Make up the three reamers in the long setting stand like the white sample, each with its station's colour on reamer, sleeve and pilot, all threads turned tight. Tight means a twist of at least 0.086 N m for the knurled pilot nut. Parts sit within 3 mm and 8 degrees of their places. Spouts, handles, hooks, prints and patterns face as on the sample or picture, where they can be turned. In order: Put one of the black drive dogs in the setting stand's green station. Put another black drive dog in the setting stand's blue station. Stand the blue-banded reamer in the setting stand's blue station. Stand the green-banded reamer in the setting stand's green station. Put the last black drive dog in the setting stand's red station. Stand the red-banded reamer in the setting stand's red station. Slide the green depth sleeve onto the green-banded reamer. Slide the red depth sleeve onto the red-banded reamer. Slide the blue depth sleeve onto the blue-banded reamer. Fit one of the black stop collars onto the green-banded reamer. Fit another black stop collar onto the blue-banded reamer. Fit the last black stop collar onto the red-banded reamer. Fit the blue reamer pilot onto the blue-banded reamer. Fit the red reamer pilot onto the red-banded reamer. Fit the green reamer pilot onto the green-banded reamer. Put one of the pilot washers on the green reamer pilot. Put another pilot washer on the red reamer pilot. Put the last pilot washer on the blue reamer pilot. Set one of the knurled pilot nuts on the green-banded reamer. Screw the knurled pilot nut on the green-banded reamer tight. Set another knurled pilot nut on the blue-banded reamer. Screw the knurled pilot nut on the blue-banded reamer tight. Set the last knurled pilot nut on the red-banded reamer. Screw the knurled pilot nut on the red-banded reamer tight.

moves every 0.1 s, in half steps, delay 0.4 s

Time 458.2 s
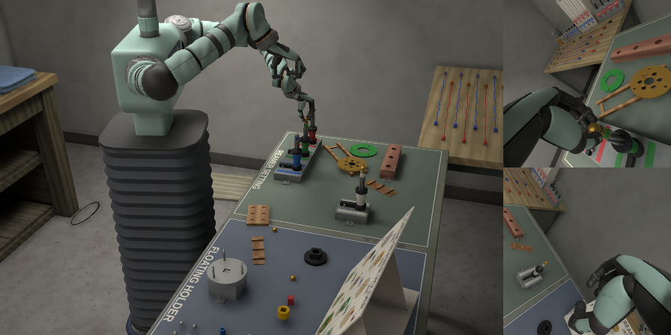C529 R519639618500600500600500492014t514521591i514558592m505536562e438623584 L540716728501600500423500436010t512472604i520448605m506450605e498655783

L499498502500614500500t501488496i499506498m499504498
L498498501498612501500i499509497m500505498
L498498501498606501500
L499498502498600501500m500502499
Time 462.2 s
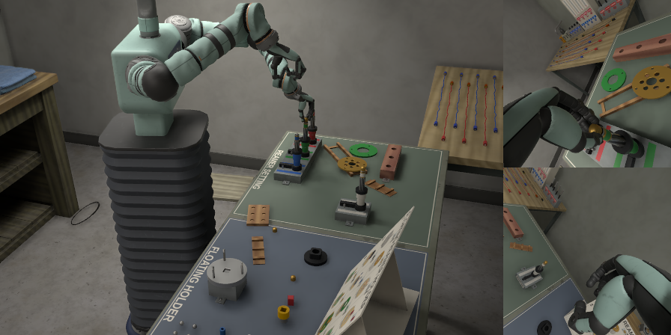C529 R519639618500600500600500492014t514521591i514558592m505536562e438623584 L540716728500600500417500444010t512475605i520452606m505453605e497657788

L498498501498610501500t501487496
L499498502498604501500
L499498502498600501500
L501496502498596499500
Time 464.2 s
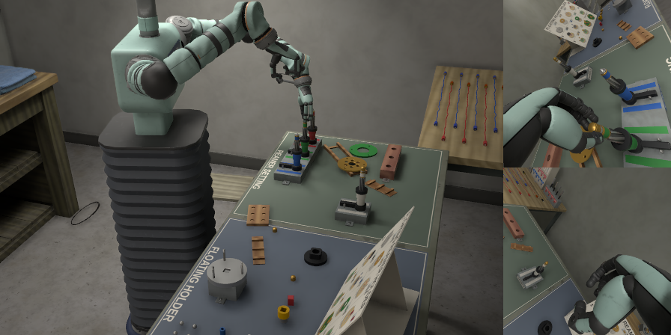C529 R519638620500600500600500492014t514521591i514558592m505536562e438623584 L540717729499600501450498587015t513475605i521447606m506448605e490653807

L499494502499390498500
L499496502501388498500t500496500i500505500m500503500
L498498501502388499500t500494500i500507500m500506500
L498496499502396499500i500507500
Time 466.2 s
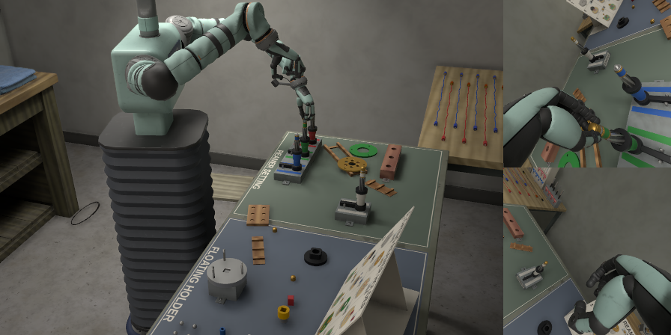C529 R519639619500600500600500492014t514521591i514558592m505536562e438623583 L540717729500600501456499590005t511470604i522453606m505453605e489656807

L498496499500590500500
L498494501500548500500
hold
hold
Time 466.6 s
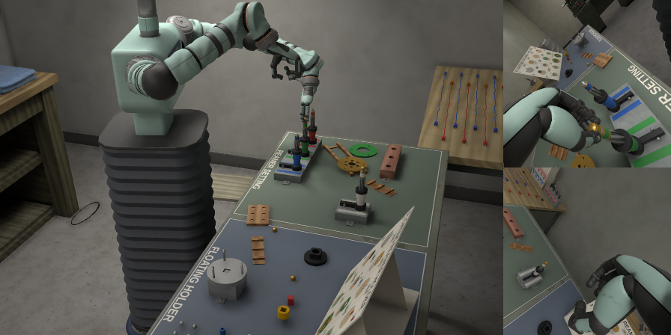C529 R519639619500600500600500492014t514521591i514558592m505536562e438623583 L540717729500600500523500597005t511470604i522453606m505453605e493662797

hold
L497496503
hold
L498496501502494499500t503489497i497508497m500504499
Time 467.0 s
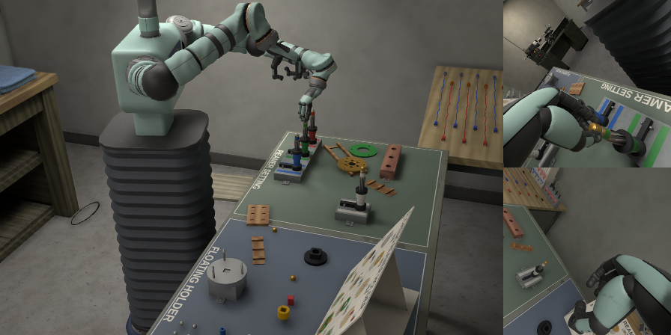C529 R519639619500600500600500492014t514521591i514558592m505536562e437623583 L540717728499600499561501579005t512470604i522453606m505453605e496663784

L498496501502458499500t501496499i499503499m500501499
L497496503502414499500t500501500i500499500m500499500e477494587
L495496505499394498500t500501500
L496498507499390498500t501501500i500498500m500498500
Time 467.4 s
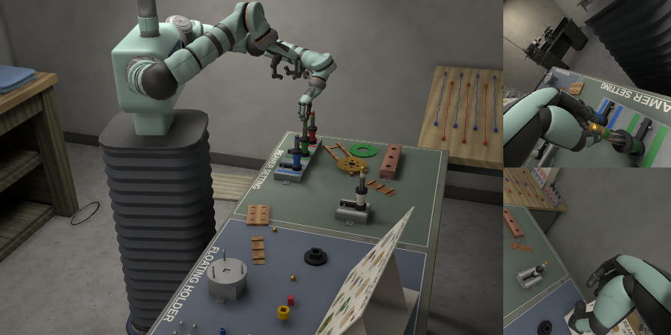C529 R519639619500600500600500492014t514521591i514558592m505536562e438623583 L540717728500600500560501580005t512470604i522453606m505453605e496663785

L497498505498396499500t501502500i500498500m500498500
L498496501498402499500t501505500i500494500m500495500
L497496497498408501500i499493500m500494500
L495498497498410501500t501502500i499495499e501492502
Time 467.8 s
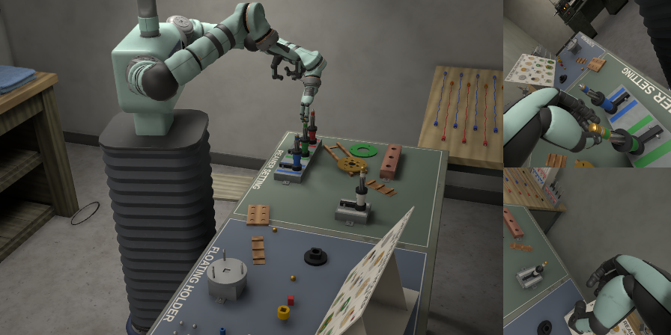C529 R519639619500600500600500492014t514521591i514558592m505536562e437623583 L540717728500600502512498599008t511472605i522451606m505452605e492661799

L498498499499406498500i499498499e502524491
L501496502499398498500
L501494502499390498500i499500500
L499496502499388498500
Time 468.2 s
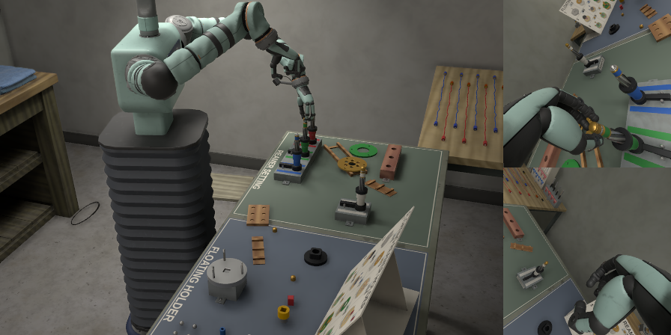C529 R519639619500600500600500492014t514521591i514558592m505536562e438623583 L540717729499600501435499576018t512477605i521445606m505446605e489653807

L498496501501388498500t500495500i499503500m500503500e532502417
L498498501502388499500t500494500i500505500m500505500
L498498501502400499500t500494500i500505500
L498496501502440501500t500494500i500505500m500505500
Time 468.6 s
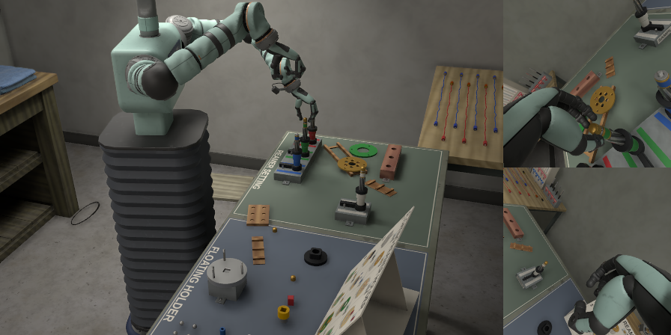C529 R519638619500600500600500492014t514521591i514558592m505536562e438623583 L540717728499600499400499508019t512476605i520444605m505445605e493657799

L497496503502490501500t500499500i500502500m500505500
L497498505502548499500i500500499m500505500
L497498505500590500500m500505499e480514573
L495498505498608501500t501492498i499504499m500501499
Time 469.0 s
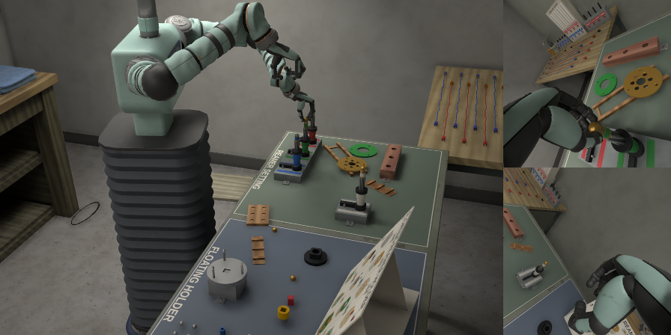C529 R519639619500600500600500492014t514521591i514558592m505536562e438623584 L540717728501600499422500438010t512472605i520448606m505449605e498656783

L497498505500612500500t501487496i499507499m500502498
L499498502500612500500t501483494i498509498m500503497
L498498501500612500500i498510497
L498498501498606501500t502487496
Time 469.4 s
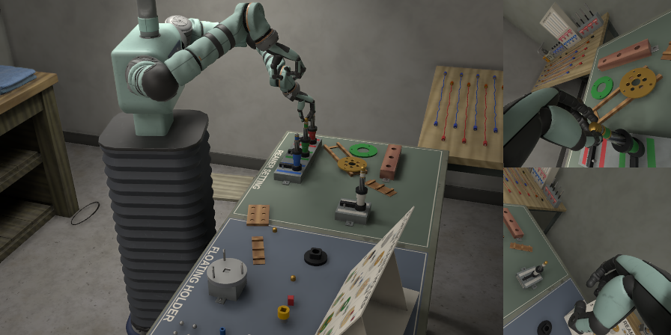C529 R519639619500600500600500492014t514521591i514558592m505536562e438623584 L540717728500600500406500465008t512472605i520448605m505454605e496657791

L501496502498600501500i498512496m500501500
L501496502498596501500
L502496501498596501500
L502496501498600501500
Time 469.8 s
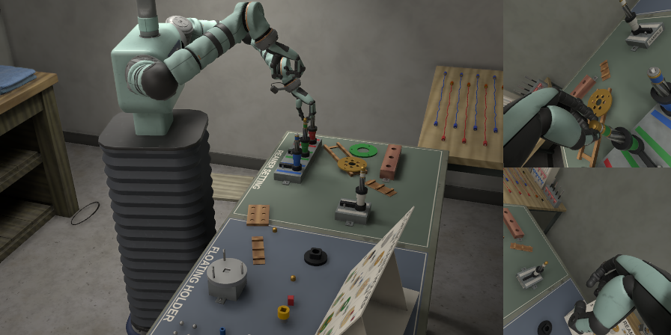C529 R519639619500600500600500492014t514521591i514558592m505536562e438623584 L540717728500600501417499555002t511467604i520448606m505457602e489656807

L498496501498606501500
L496496499498610501500
L498496499498612501500
L498496499498562499500t502494498i499506498
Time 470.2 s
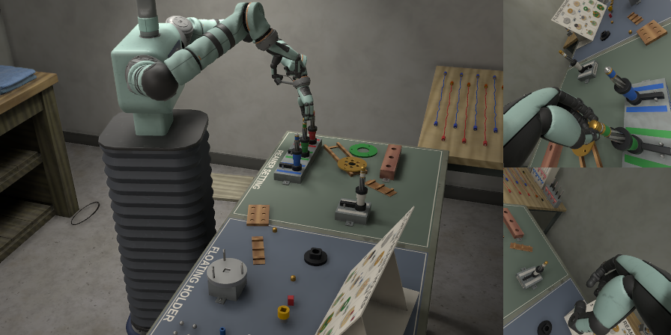C529 R519639619500600500600500492014t514521591i514558592m505536562e438623583 L540717729500600501475498597002t511467604i520448606m505457603e490659804

L496496499501472498500t500501500i500501500e494494526
L495496503504410499500i500499500m500499500
L496496509500392500500t500501500i500498500m500498500
L498496507499392498500t500502500i500497500m500497500
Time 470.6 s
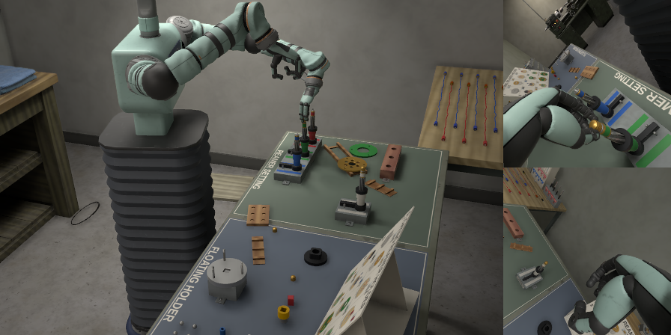C529 R519639619500600500600500492014t514521591i514558592m505536562e438623584 L540717728500600499550501587002t511467604i520448606m505457603e495663788

L497498503499398498500t501503500i500497500m500496501
L498498499498406501500t501507500i499496499m500492501
L497498497498410501500t502506500i499499499m500492502
L497496497498408501500i500501499m500493501e501510496
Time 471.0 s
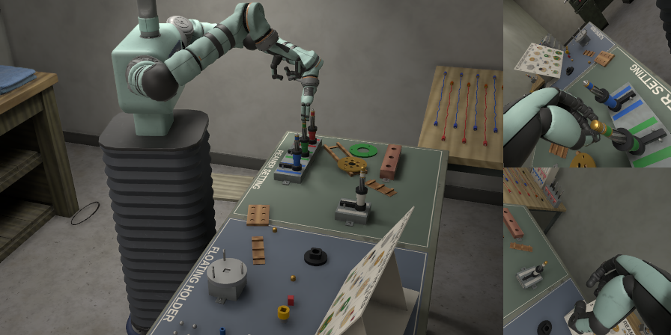C529 R519638619500600500600500492014t514521591i514558592m505536562e438623583 L540717729500600501490499600005t510469604i521446606m505456603e490658805

L498494499499400498500m500496501
L499496502499392498500i500501500
L499496502499390498500
L499496502501388498500t500498500
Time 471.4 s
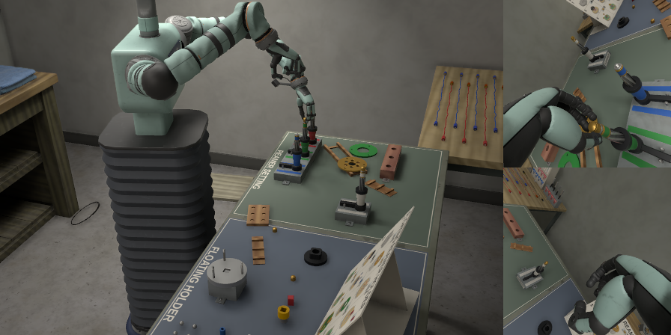C529 R519639619500600500600500492014t514521591i514558592m505536562e438623584 L540717729499600501428499569017t512475605i520443605m505448604e490653807

L500496500502388499500t500495500i500505500m500504500
L499498498502390499500e528486404
L498498501502422499500t500495500i500505500m500504500
Lt500495500i500505500m500504500
